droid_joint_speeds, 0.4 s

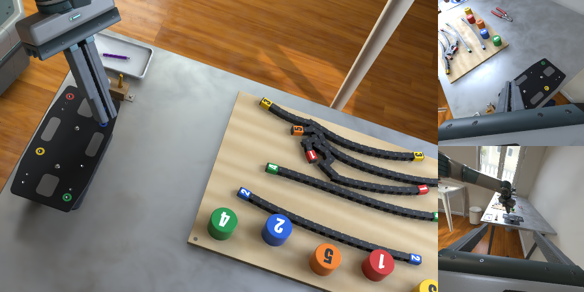R joints 26 22 -16 135 -134 73 -5, 596 -64 243, 65 70 -30, 75 -65 12, 128. L joints 78 25 -84 58 -131 68 65, 903 296 81, 52 24 -82, 42 -91 -1, 4. Torso joints 690. Camera 1411 152 839, -45 32 -83, 31 93 19

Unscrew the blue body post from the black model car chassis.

[0.00, 0.00, 0.00, 0.00, 0.00, 0.00, 0.00, 0.00, 0.04, -0.35, 0.01, -0.54, -0.09, 0.28, 0.47, 1.00, 0.000]
